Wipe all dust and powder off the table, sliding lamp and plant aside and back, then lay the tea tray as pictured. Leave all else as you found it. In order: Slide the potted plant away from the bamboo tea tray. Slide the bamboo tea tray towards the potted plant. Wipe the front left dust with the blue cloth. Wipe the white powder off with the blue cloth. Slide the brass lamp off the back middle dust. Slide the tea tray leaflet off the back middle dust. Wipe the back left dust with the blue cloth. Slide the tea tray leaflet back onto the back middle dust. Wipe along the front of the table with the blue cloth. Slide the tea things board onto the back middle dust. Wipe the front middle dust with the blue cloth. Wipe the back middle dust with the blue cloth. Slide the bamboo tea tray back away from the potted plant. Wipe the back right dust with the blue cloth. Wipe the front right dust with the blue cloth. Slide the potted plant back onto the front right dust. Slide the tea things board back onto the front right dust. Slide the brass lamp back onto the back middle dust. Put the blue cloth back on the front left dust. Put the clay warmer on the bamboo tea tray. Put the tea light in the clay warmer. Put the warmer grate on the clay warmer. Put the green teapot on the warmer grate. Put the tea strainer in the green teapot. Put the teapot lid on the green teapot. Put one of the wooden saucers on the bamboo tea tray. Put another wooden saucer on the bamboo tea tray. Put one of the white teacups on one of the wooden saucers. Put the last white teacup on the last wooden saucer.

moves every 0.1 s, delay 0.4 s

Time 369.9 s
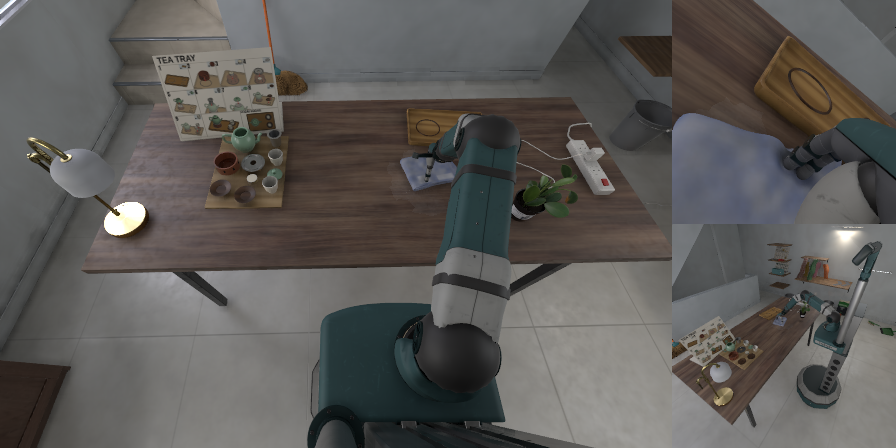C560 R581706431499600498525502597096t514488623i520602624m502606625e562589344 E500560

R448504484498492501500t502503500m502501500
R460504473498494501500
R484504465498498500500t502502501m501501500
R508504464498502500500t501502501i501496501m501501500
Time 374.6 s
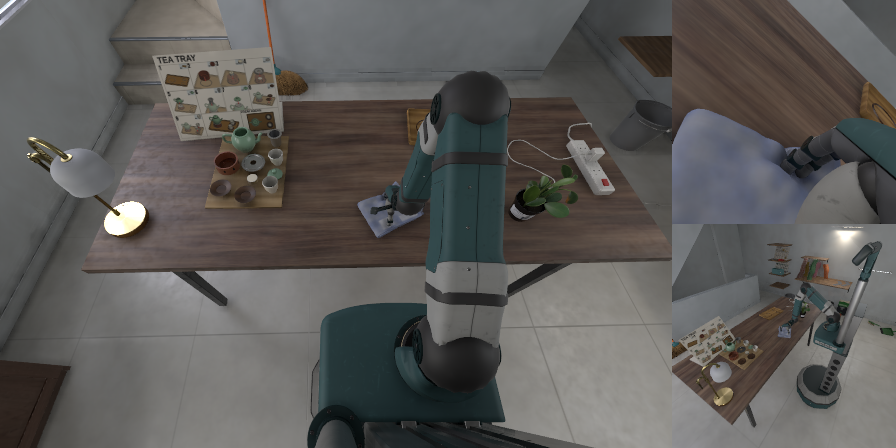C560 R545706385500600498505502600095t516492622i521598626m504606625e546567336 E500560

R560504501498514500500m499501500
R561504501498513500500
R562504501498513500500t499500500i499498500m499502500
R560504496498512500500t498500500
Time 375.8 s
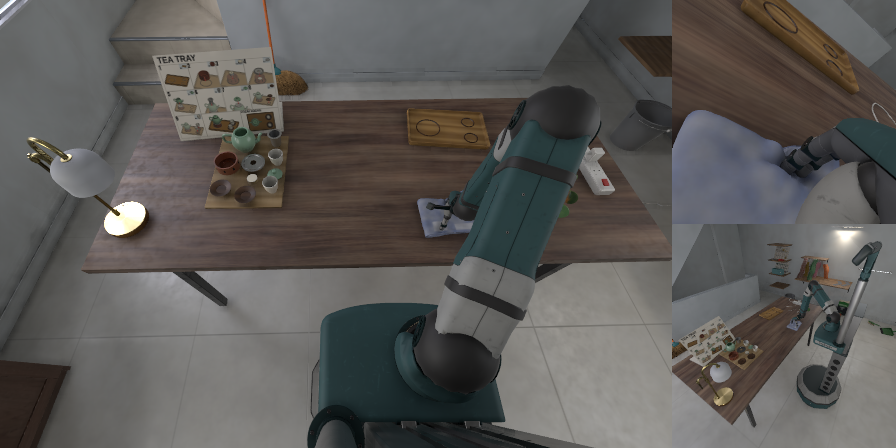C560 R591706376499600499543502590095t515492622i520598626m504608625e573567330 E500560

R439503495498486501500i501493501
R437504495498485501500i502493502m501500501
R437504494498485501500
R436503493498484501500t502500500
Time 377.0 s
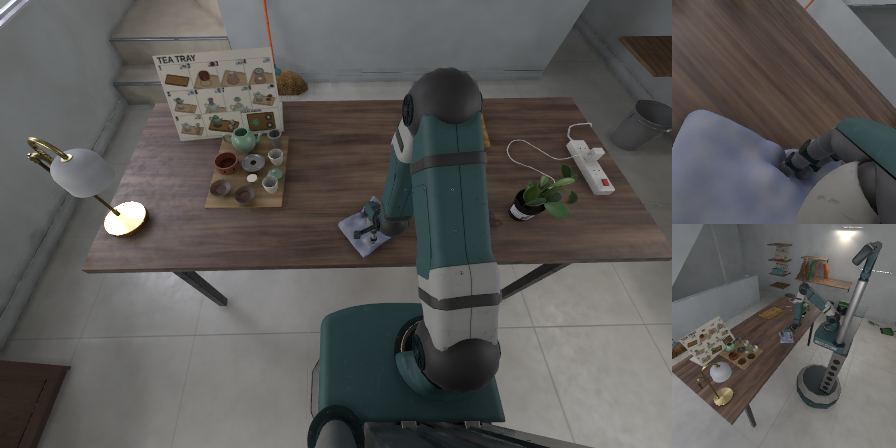C560 R522706368501600499483501599093t516492622i521595627m504605625e531565334 E500560

R436503490498485500500i501498500
R437504490498486500500
R438504490498487500500m500502500
R437503491498487500500m500502501
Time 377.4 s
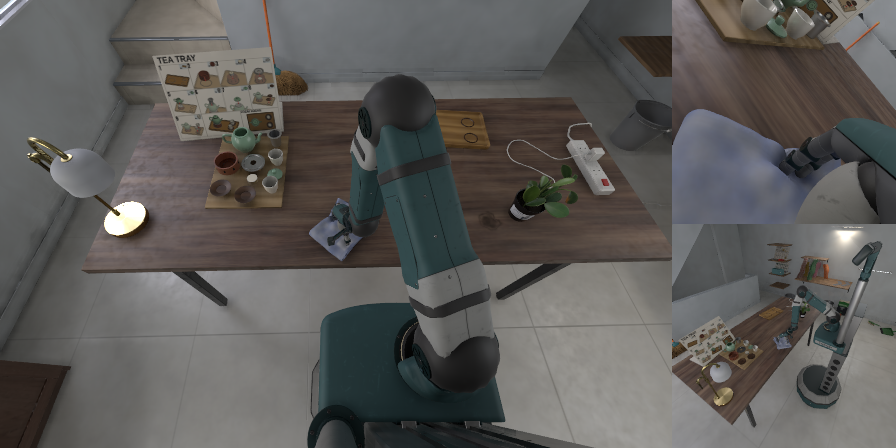C560 R498706366501600499462502592094t516492622i521596626m505606625e516565330 E500560

R437503491498487500500t501500500i500497501
R438503491498488500500i500496501
R439504491498489500500m500503500
R438504492499489499500m500503500
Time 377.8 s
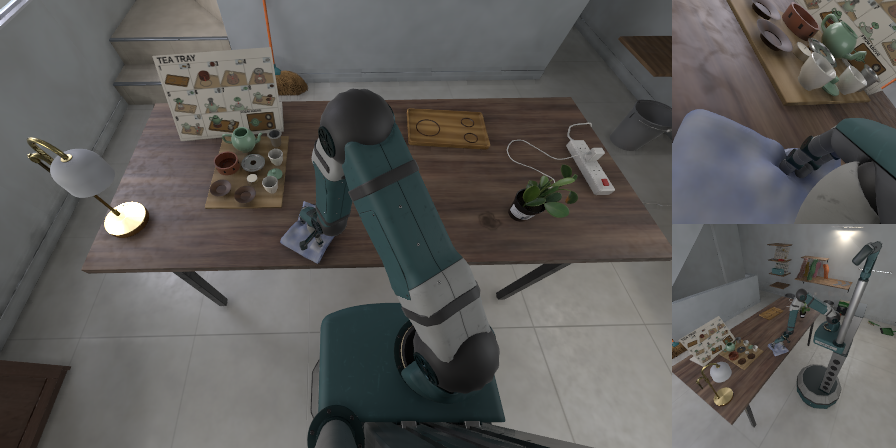C560 R474706363501600498445502584094t516492622i521597626m505606625e503567325 E500560

R438504492499490499500t501501501
R438504492498491499500
R439504491498491499500
R439504491499492499500t501501500m500504499
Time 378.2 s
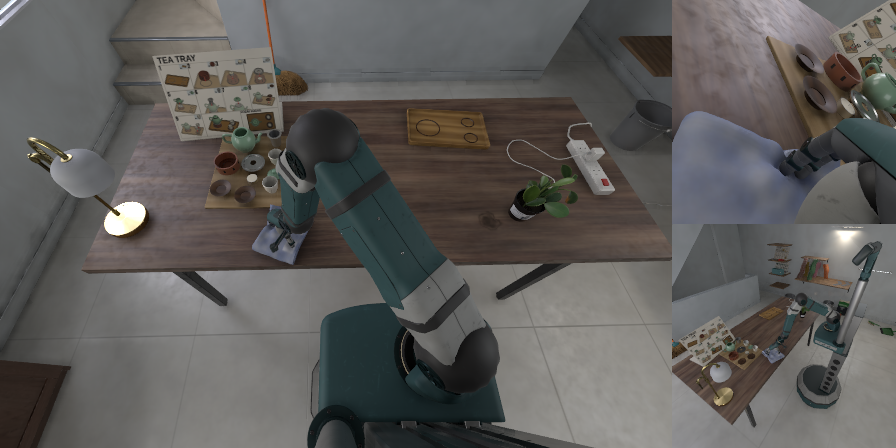C560 R450706362502600499432502574094t517491622i520596626m504606626e493571319 E500560

R440504492499492500500
R440504492499493499500
R441504492499493499500m500505499
R445504492499494499500
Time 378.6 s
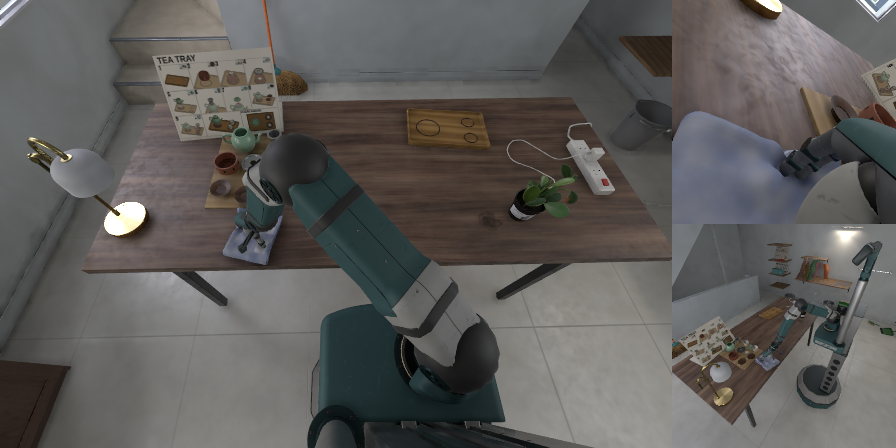C560 R425706360502600499424503565094t517491623i520596626m504605626e484578315 E500560

R457504493499495499500
R471504494i502497501
R485504495
Rm501505500
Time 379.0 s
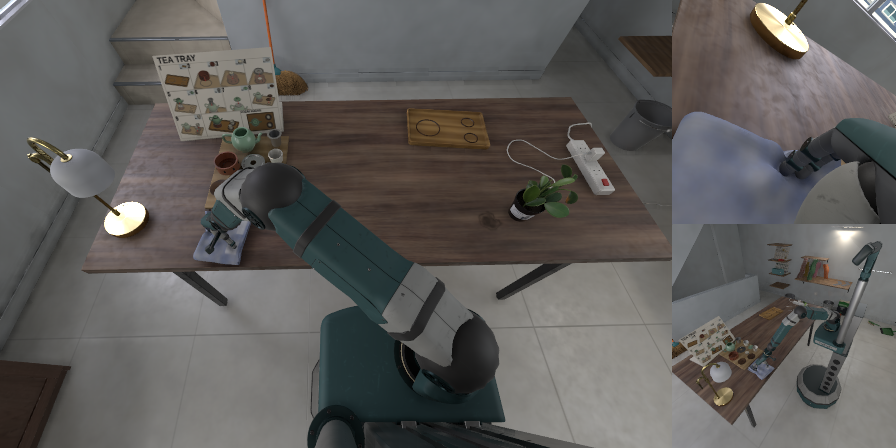C560 R404706359502600499419503558094t517491622i520595626m504606625e477585312 E500560

R499504497500499499500
hold
hold
R499504498499500499500i501497500m499504499
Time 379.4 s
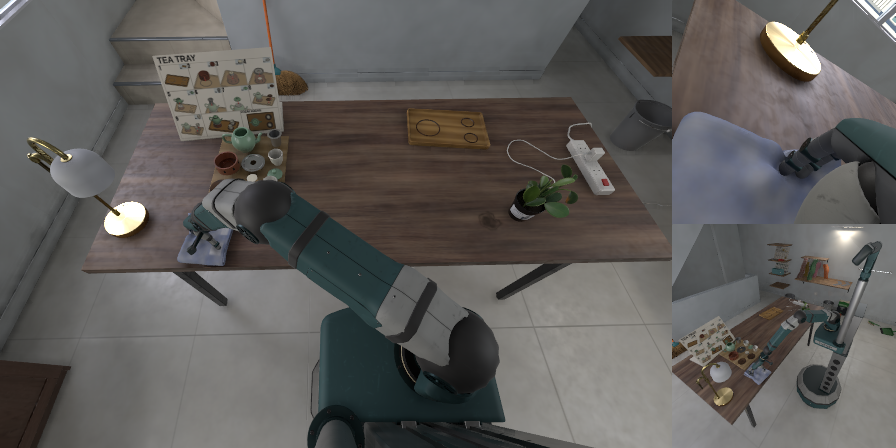C560 R394706358502600498417503555094t517491622i521596627m504606625e473593310 E500560

Ri501498500
Rm499503499
hold
R500504498i500498501
Ri500497501
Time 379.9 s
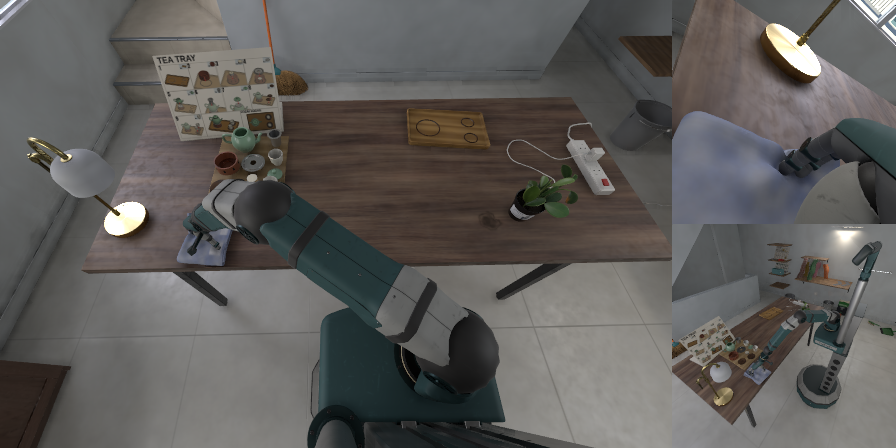C560 R394706358502600499417502555095t517491622i521596626m505607625e473593310 E500560

hold
Rm500503500
Ri501498500
hold
Ri501499500
hold
Rm500502500
hold
Ri501498501
Rt500501500i500497501
hold
hold
Ri501498500
Ri501499500
Rm500501500
Ri501499500
hold
hold
hold
hold
Ri501498501m500501501
Ri501497501
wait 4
Ri500498500m500501499
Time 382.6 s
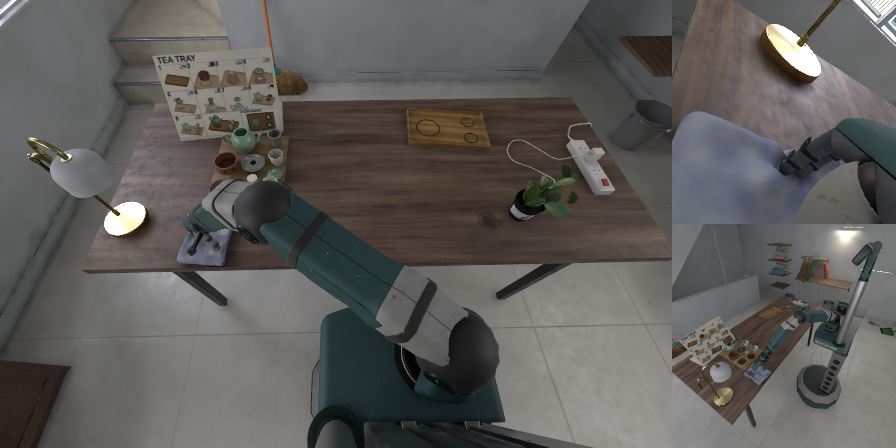C560 R394706357502600499416502555094t517492622i521596626m504607625e473593310 E500560

hold
Ri500499500
hold
Rm501501500
Ri501498501
Ri501497501m501500500
hold
hold
Ri501498500
Rt500501500m500500501
Ri500499500
hold
hold
hold
Ri500498500
hold
Ri501497501
Rt499500500i501496501
hold
hold
hold
Ri500497501
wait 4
Ri501498500
hold
Ri501499500m500501499
Rt500501500
Ri500499500
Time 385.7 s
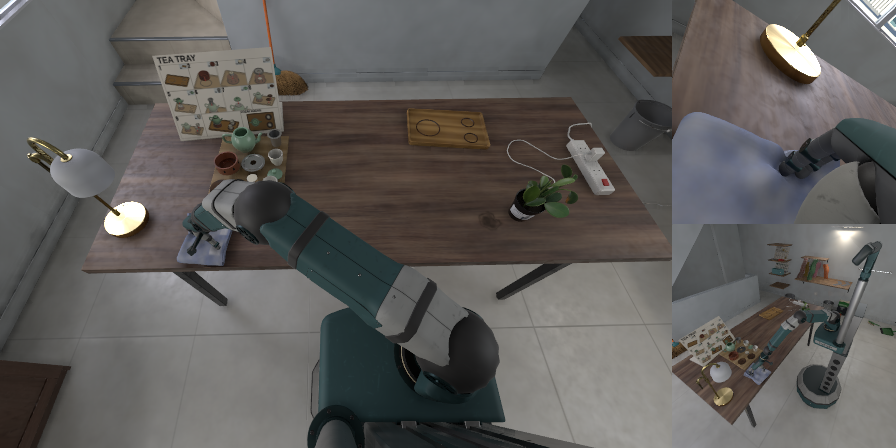C560 R394706357502600499416502555094t517492622i521596626m504606625e473593310 E500560

hold
hold
Ri500498501m501501501
Ri501497501
Rm501500501
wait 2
Ri500498500
Ri500499500
hold
R501499498
R501486498
R506476499t500500501
R518473500501499499500t499497501i500501500
R532479502503499500500t499496501i500508499m499500500
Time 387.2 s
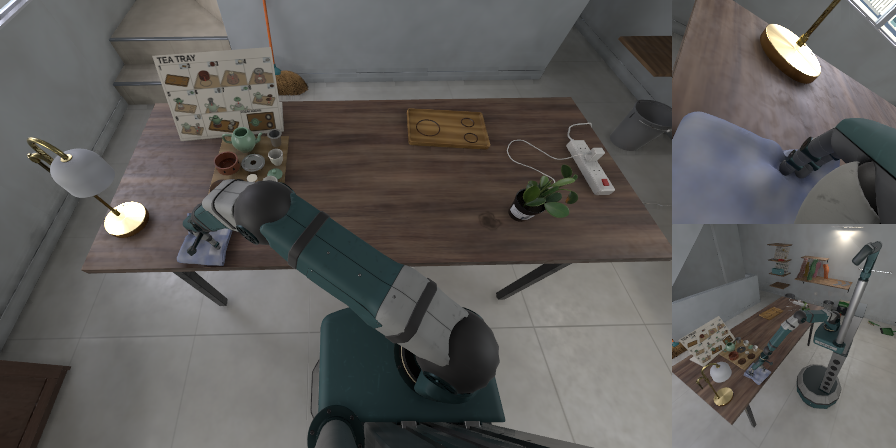C560 R394705357502600499416502555094t517492622i521596626m504607625e474592310 E500560

R545489504505499500500i500510498
R554496505506499500500
R557498505506500499500
R557499505506500499500
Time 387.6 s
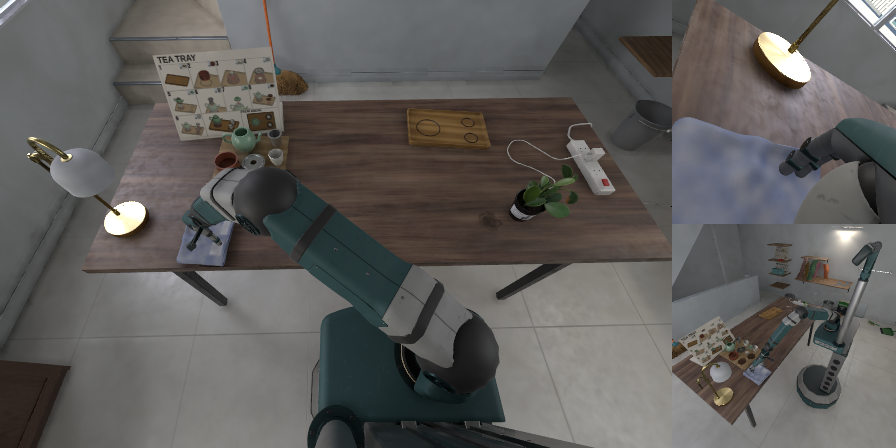C560 R402696358502600501416501554096t516489623i521598626m505607626e478580309 E500560

R558499506507501499500
R558499506507501499500
R558499506506502498500
R558499506506502498500
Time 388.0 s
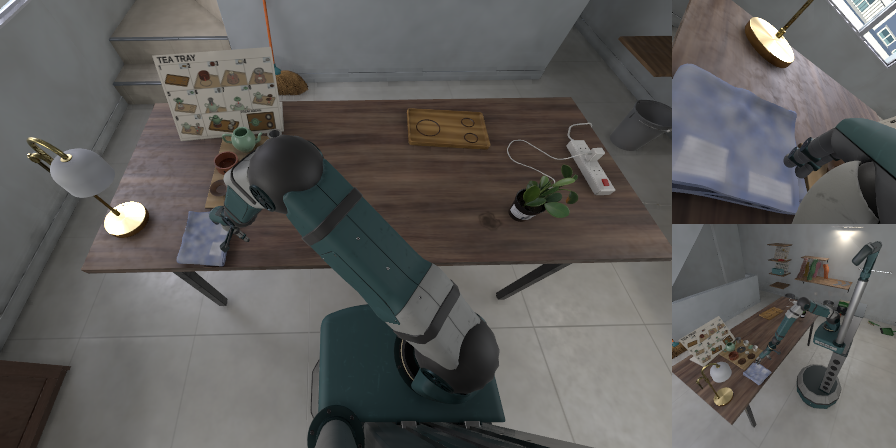C560 R425694359502599510416496554096t515488623i521606624m504607626e487569311 E500560

R558499506507503498500
R558499506507503497500
R558499507506504497500
R558500507506505497500
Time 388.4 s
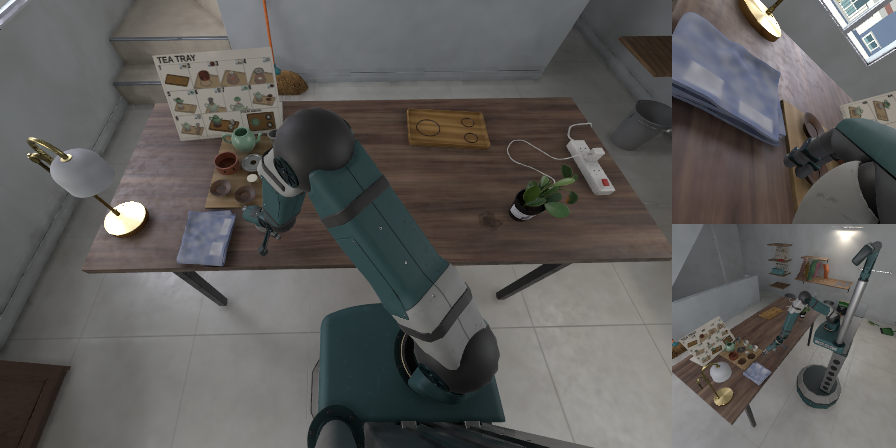C560 R449694362504598520417492555096t515488623i521605624m504607626e496562314 E500560

R558499507507505497500
R558499506507506496500
R558499506506506496500
R558499507506507495500
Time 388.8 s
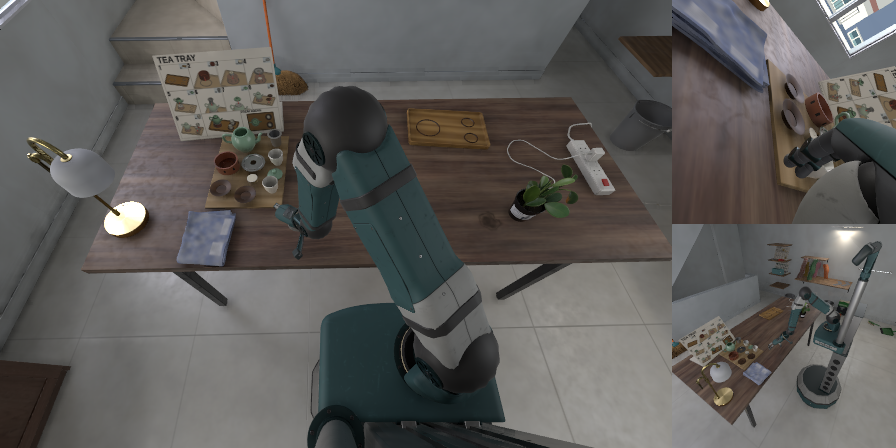C560 R473693364508595529420489559096t515488623i521605624m504607626e505559318 E500560

R558500507506508495500
R559500506506508495500
R559499506506508494500
R559499507506509494500
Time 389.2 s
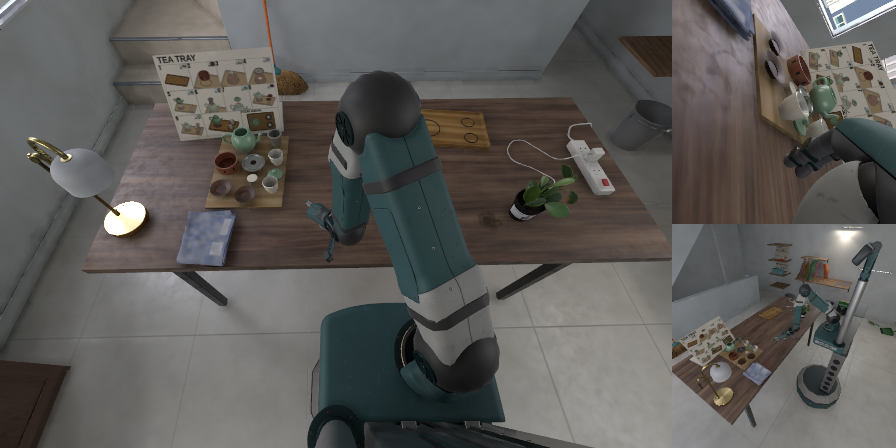C560 R496692366517591537425487565096t515488623i521605624m504607626e515558324 E500560

R559499507506510494500
R558500507505510493500
R558500506505510493500
R558499506505510492500
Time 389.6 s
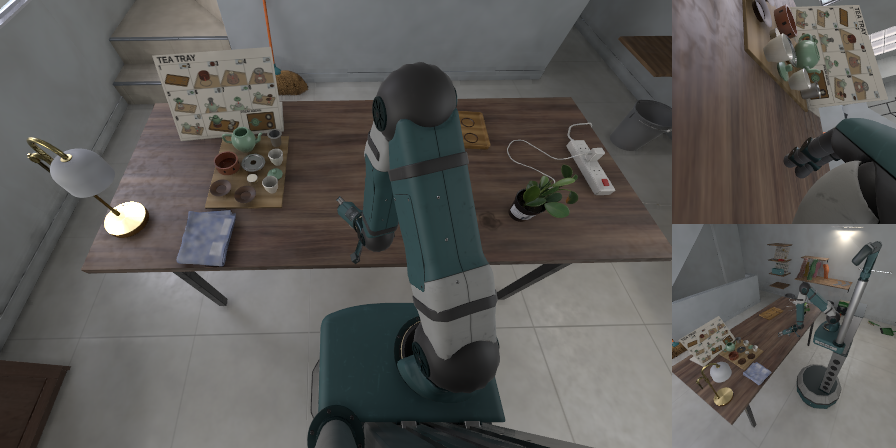C560 R520692369528586542433487573096t515488623i521605624m504607626e528560329 E500560

R558499506504510492500
R558499507503510492500
R558499507503510492500
R559499507503509491500
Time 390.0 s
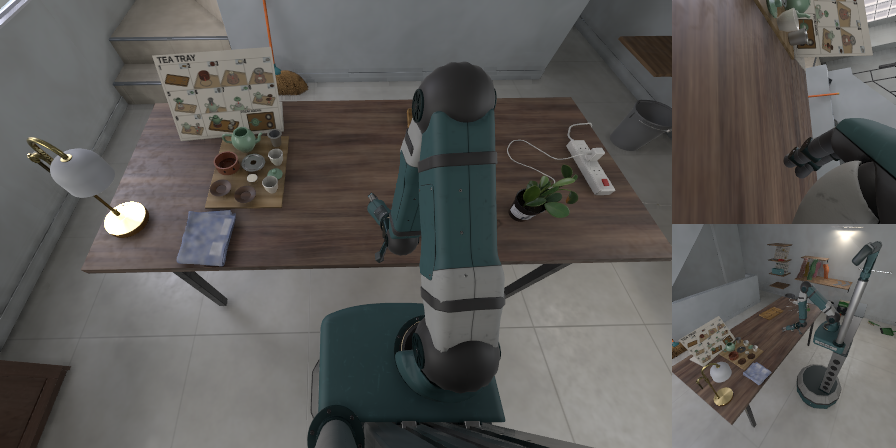C560 R544691371542580543442487581096t515488623i521605624m504607626e542562333 E500560

R558500506503509491500
R558500506502509491500
R558499506501508491500
R558499507501508491500
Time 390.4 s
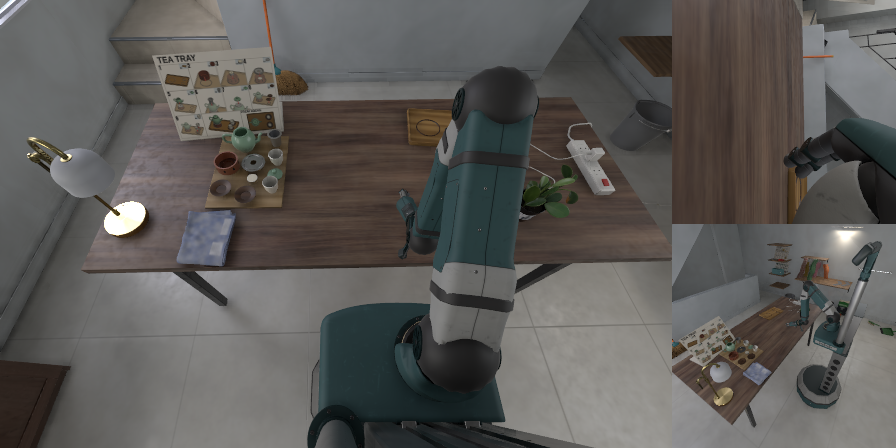C560 R565691373554574540451489587096t515488623i521605624m504607626e553564333 E500560

R557499507501508491500
R557499506501507491500
R557499506500507491500
R558499506500507491500
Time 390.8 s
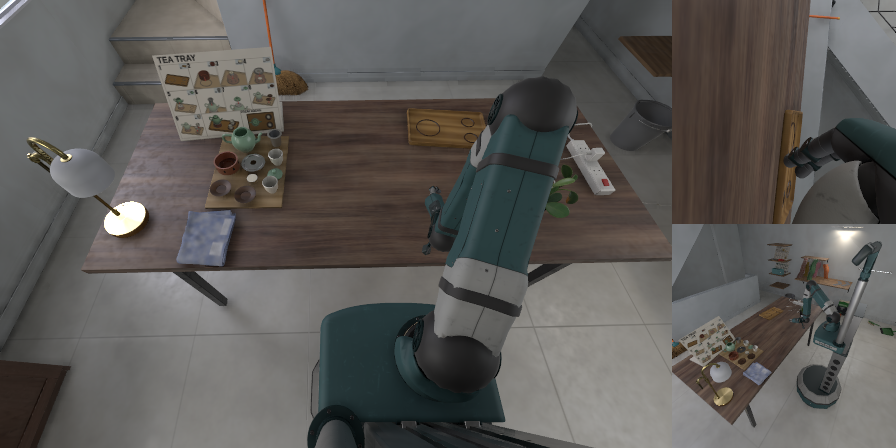C560 R593690376569564534462493592096t515488623i521605624m504607626e569567331 E500560

R557500506500506492500
R551499506499505492500
R539500504499503494500
R524499503500502496500
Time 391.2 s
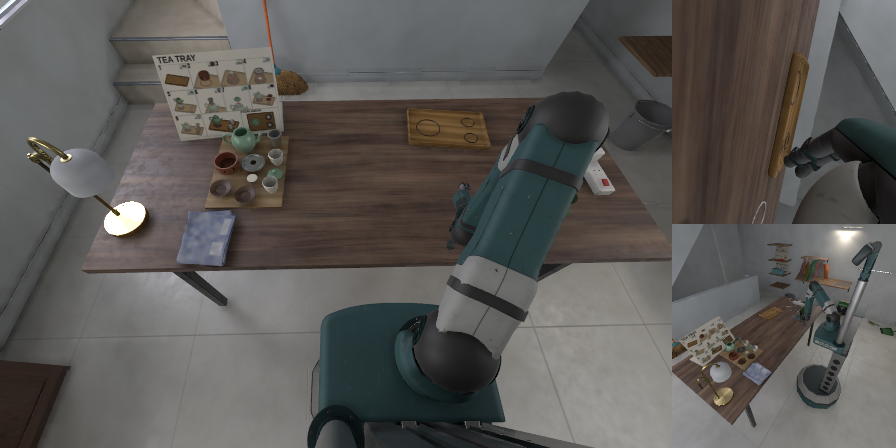C560 R614689378579555528469496595096t515488623i521605624m504607626e578570329 E500560

R511499501500501498500
R503500500
hold
hold
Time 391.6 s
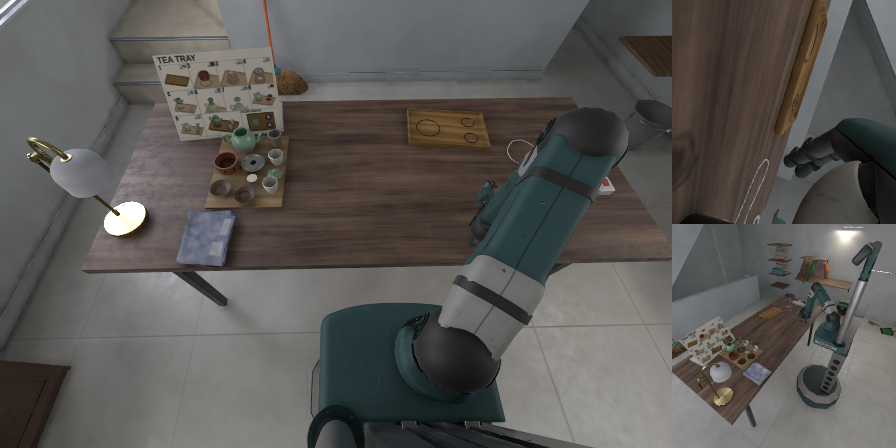C560 R633689380585547522475500597096t515488623i521605624m504607626e586574326 E500560

R510505502500501500500
R521511504500503500500
R528515505500504500500
R528515505500504500500
R525513504500503500500
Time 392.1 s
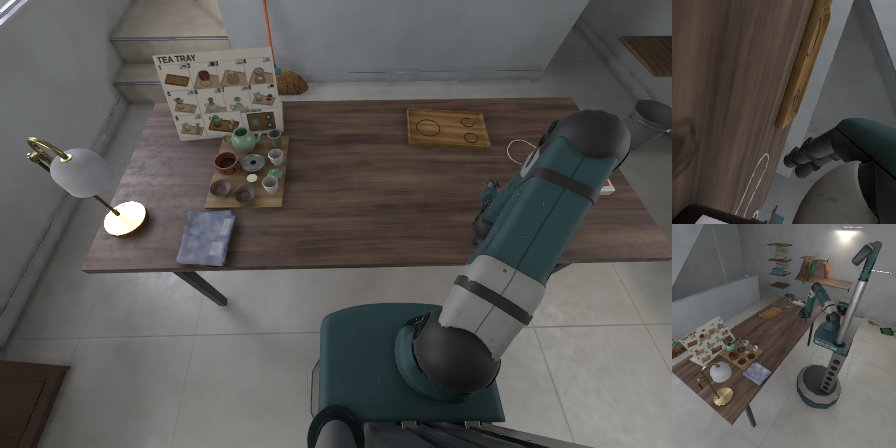C560 R635689380586546521476500597096t515488623i521605624m504607626e588576326 E500560

R521511503500503500500
R519510503
R518510503500502500500
R516509503500502500500
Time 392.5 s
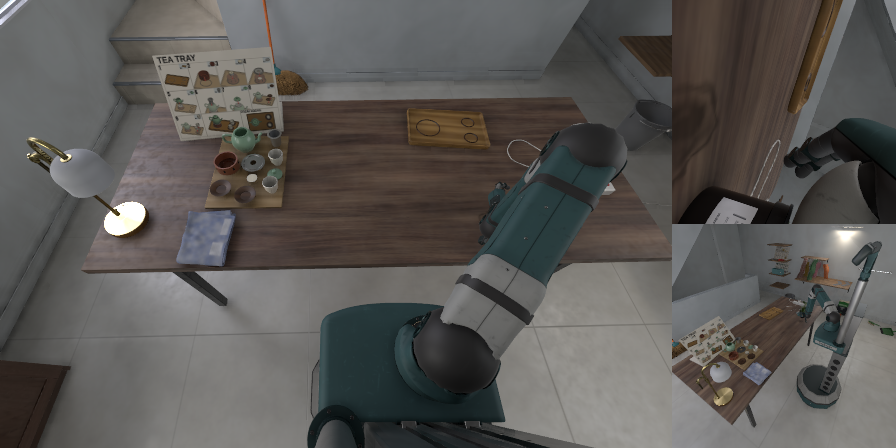C560 R646695382587546517481500598096t515488623i521605624m504607626e593583326 E500560

R514507502500502500500
R508504501
hold
hold
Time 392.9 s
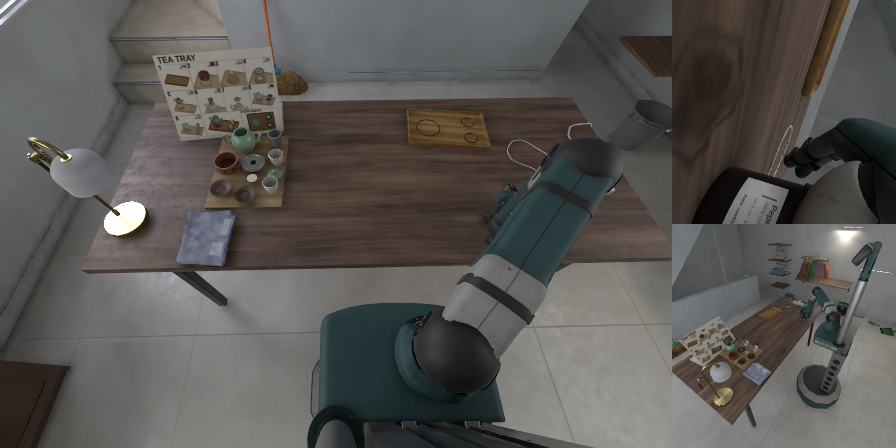C560 R654699383588546514484500599096t515488623i521605624m504607626e596588326 E500560

Rt500510501i500495501m500494500
Rt500516501i500488501m500487500
Rt500515501i500489501
Rt499511500i500492499m500489500
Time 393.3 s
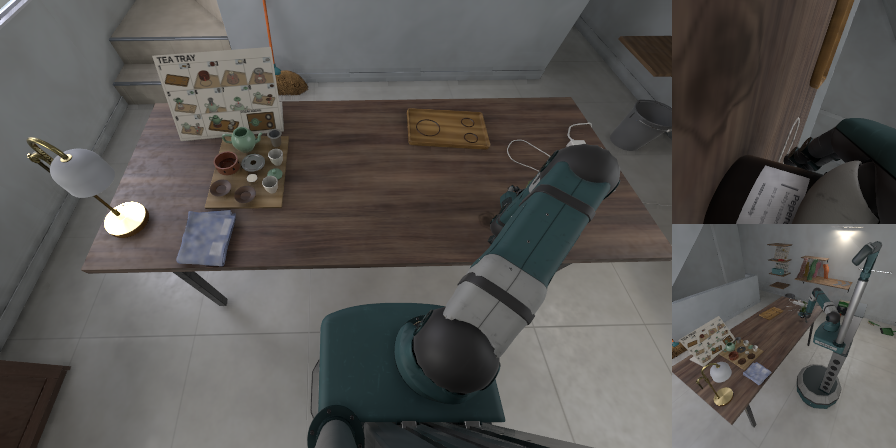C560 R658701383588546512486500599096t515488623i521605624m504607626e597590326 E500560

Rt499499500i500492499m500490500
Rt500503500i500502500m500501500
Rt500510500i500501501m500501500
Rt501519500i500497501m500500499
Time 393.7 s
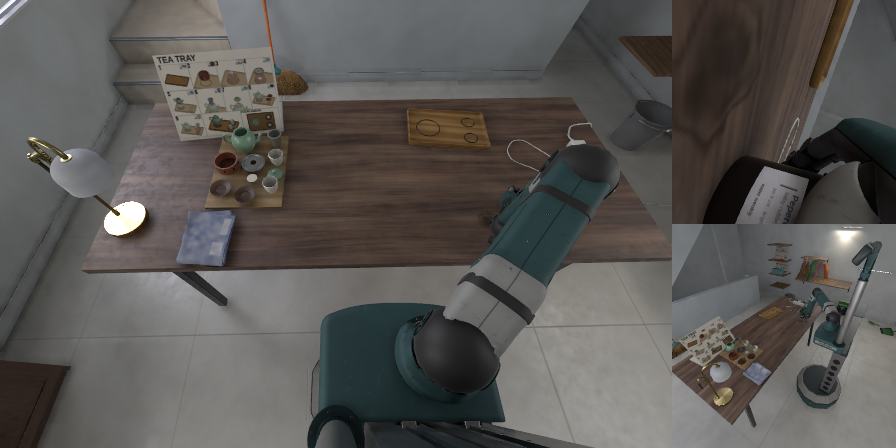C560 R658701384588546513486500599075t516503624i521593626m504595626e597590326 E500560

Ri500493501m500495500
Rt500514499i500490500m500491499
Rm500491500
hold
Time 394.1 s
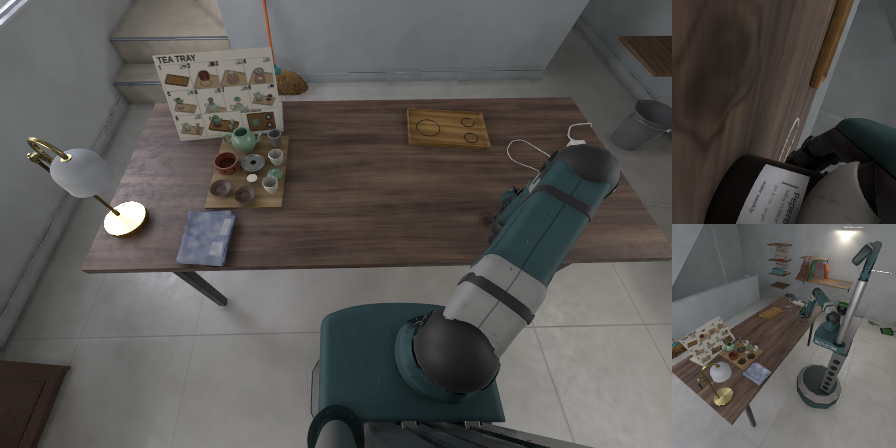C560 R658701384588546513486500599072t516506624i521593626m504595626e597590326 E500560

Rt500515499i500492500
hold
hold
R492500505500499500500
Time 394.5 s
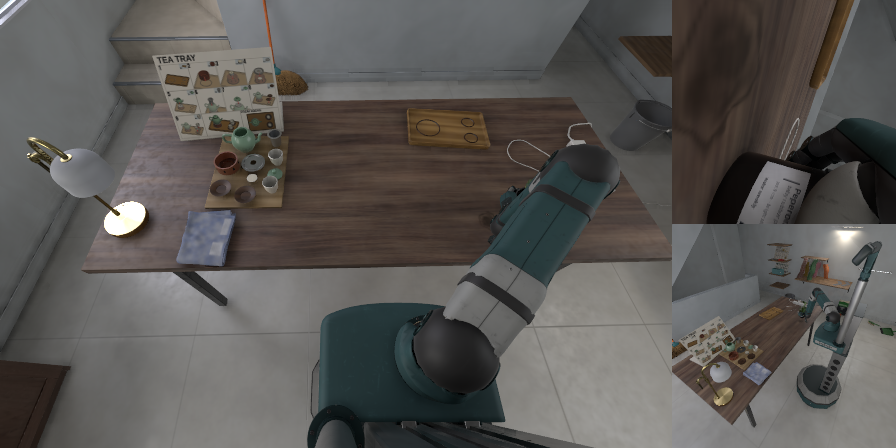C560 R657701384588546513486500599070t516507624i521591626m504593625e597590326 E500560

R483500509500497500500
R475500513500495500500
R470500516500494500500
R468500518500494500500
R467500518500493500500
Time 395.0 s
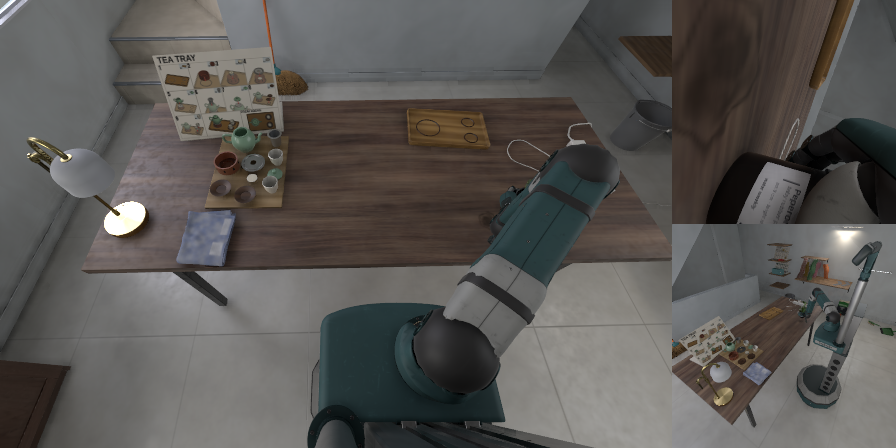C560 R655701385588546514484500599070t516507624i521591626m504593625e596590327 E500560

R467500517500493500500
R467500517500494500500
R467500518500493500500
R467500518500493500500
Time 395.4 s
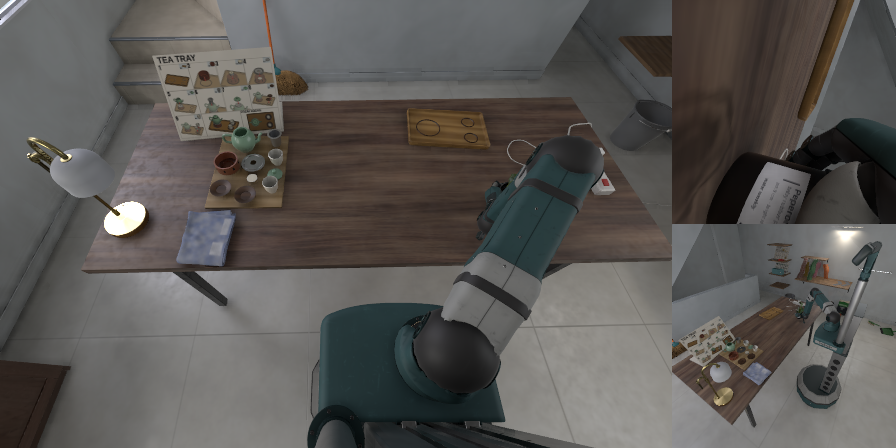C560 R643701392586546521476500597070t516507624i521591626m504593625e590589331 E500560

R467500518500493501500
R467499518500493501500
R467500518500493500500
R467500518501493500500
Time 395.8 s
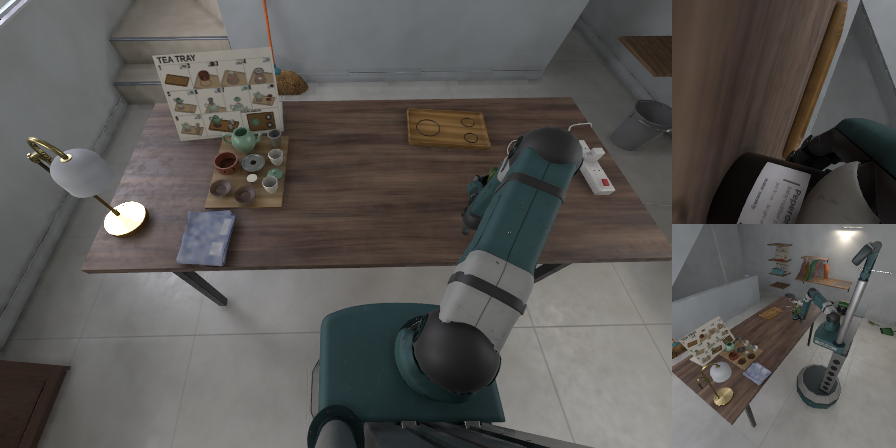C560 R629701399584546530467500594070t516507624i521591626m504593625e583589335 E500560

R467500518501493500500
R467500518500493500500
R468499517500494500500
R470499515500494500500
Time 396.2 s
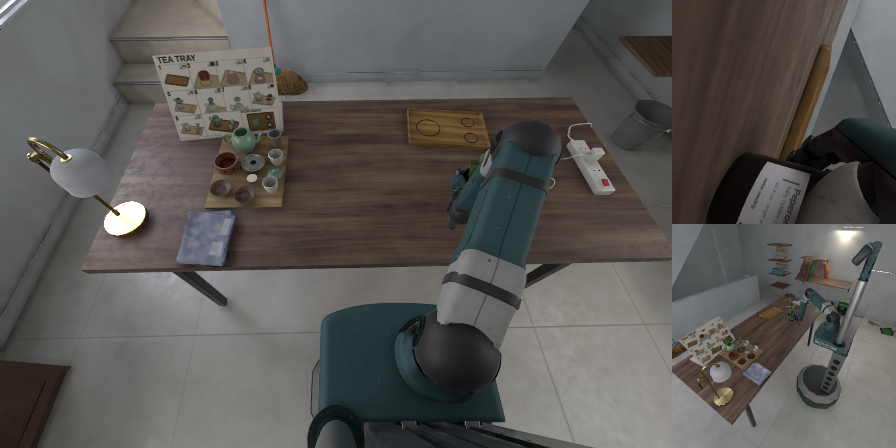C560 R616701407580546537458500591070t516507624i521591626m504593625e576589339 E500560

R476500512500495500500
R484500509
R491500505500498501500
hold
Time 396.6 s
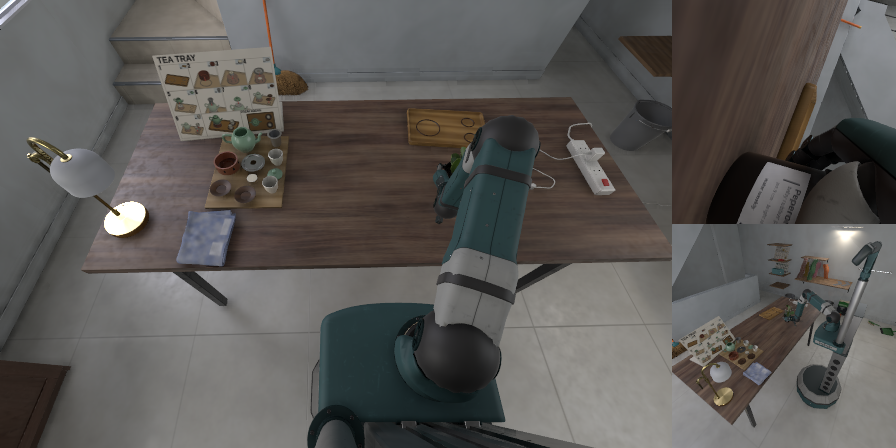C560 R602701415576546545449500586070t516507624i521591626m504593625e569589342 E500560

hold
R499499500500500500500
hold
R500500500
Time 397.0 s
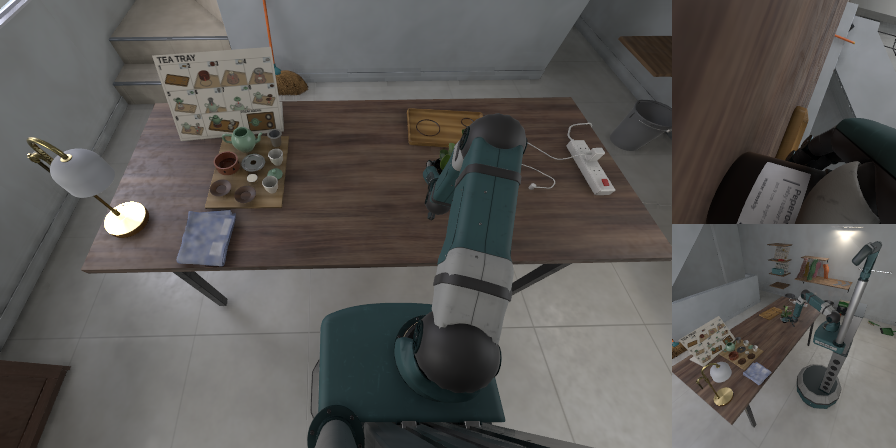C560 R597701418575546548446500584070t516507624i521591626m504593625e567590343 E500560

hold
hold
hold
Rt500508500i499496501m500496500
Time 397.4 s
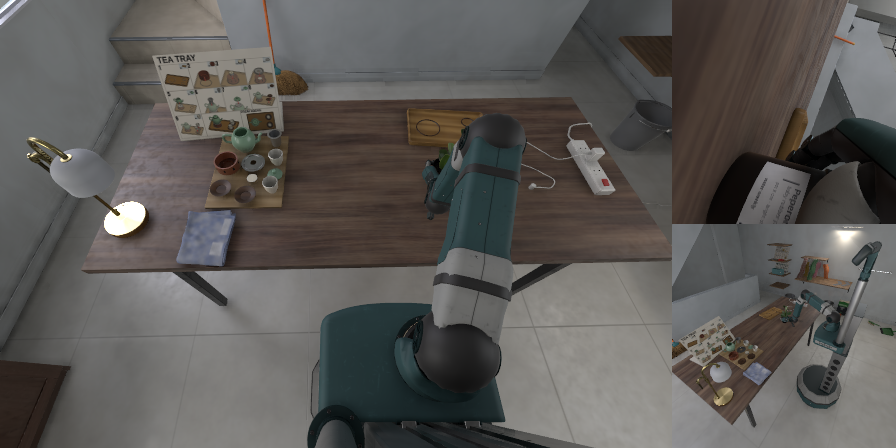C560 R596701418574547548446500584070t516507624i521591626m504593625e567589343 E500560

Rt500501500i500499500m500499500
Rt500498500i500502500m500502500
Rt500496500i500504500m500504500
Rt500488500i500509500m500509500
Rt500482498i500511499m500511500
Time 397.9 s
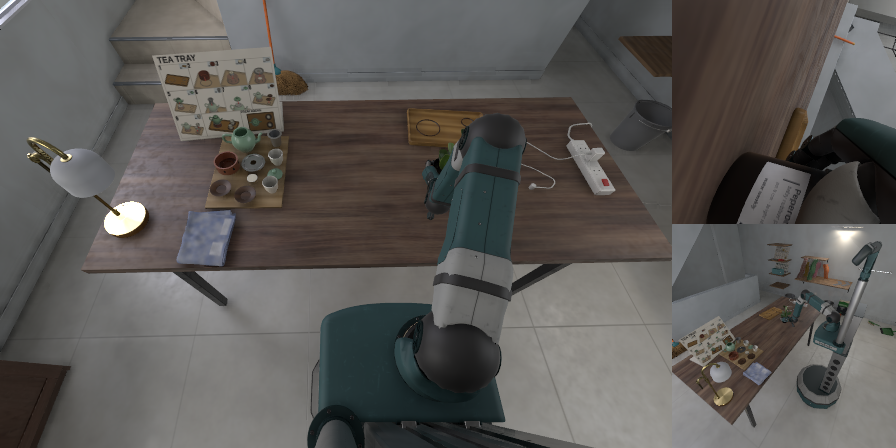C560 R597701418575546548446500584072t516506624i521592626m504594625e567589343 E500560

Rt500487498i500508498
Ri500504499
hold
Ri500503499
hold
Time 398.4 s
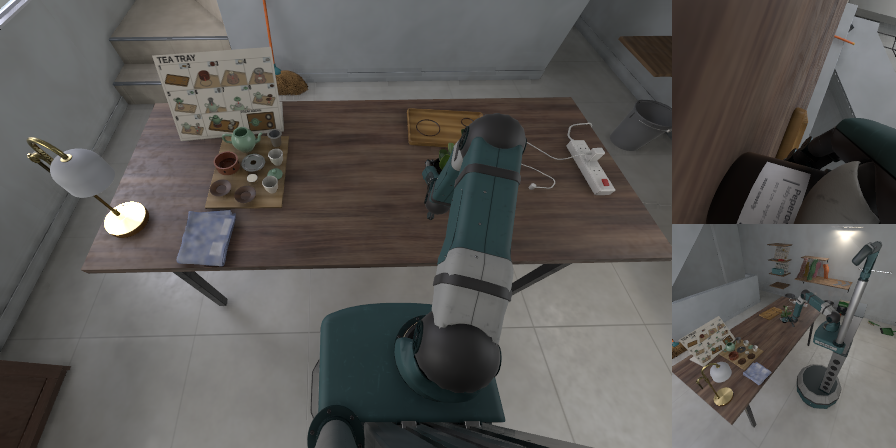C560 R597701418575546548446500584096t516491624i521603625m504604625e567589343 E500560

hold
hold
hold
R496497497
